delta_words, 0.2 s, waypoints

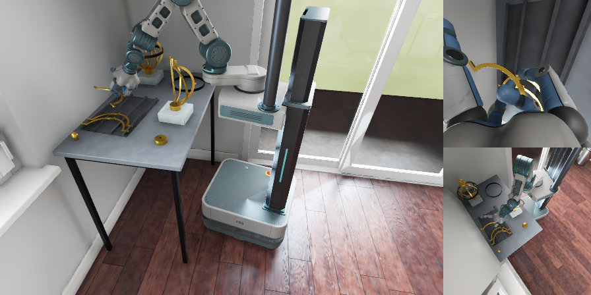R -455 580 1129, -47 84 28, 47 50 -73, 84, tips 0 -126 136, 16 0 157, 0 -23 99, -15 0 157. Base. Camera 1457, 1 62 78, 100 -2 0

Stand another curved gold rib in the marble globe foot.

R right 14 up 17 near 10 tipnear 4 cw 20 tipleft 7i488500494m500500501r513500493 B500500500
